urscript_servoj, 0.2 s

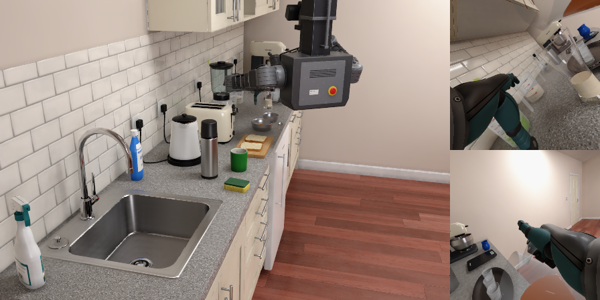R joints 111 12 -124 76 -126 95 -13, 724 -177 1187, 75 -19 -63, -3 -97 25, 0, tips 66 95 79, 22 47 62, 5 45 57, -12 43 51. L joints 74 17 -92 73 6 -60 83, 746 45 1015, 52 12 -85, -86 3 -52, 96, tips 15 37 106, 21 -129 107, 4 -131 108, -12 -131 105. Torso joints 417. Base. Camera -2046 1153 1733, 89 -29 -35, -31 -95 0
servoj([1.9358, 0.2046, -2.1676, 1.3300, -2.2075, 1.6515, -0.2341]) # right
rq_move(255) # right
set_thumb([0.066, 0.095, 0.079]) # right
set_index([0.022, 0.047, 0.062]) # right
set_middle([0.005, 0.045, 0.057]) # right
set_ring([-0.012, 0.043, 0.051]) # right
servoj([1.2898, 0.3011, -1.6056, 1.2821, 0.0995, -1.0535, 1.4509]) # left
rq_move(0) # left
set_thumb([0.015, 0.037, 0.106]) # left
set_index([0.021, -0.129, 0.107]) # left
set_middle([0.004, -0.131, 0.108]) # left
set_ring([-0.012, -0.131, 0.105]) # left
set_torso([0.417])
set_base([0.000, 0.000, 0.0000])

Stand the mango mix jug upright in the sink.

servoj([1.9290, 0.1701, -2.1509, 1.2467, -2.1724, 1.6619, -0.3740]) # right
set_thumb([0.064, 0.096, 0.080]) # right
set_index([0.023, 0.049, 0.059]) # right
set_middle([0.005, 0.048, 0.054]) # right
set_ring([-0.012, 0.044, 0.049]) # right
servoj([1.2916, 0.3014, -1.6045, 1.2820, 0.1017, -1.0531, 1.4489]) # left
rq_move(2) # left
set_torso([0.416])
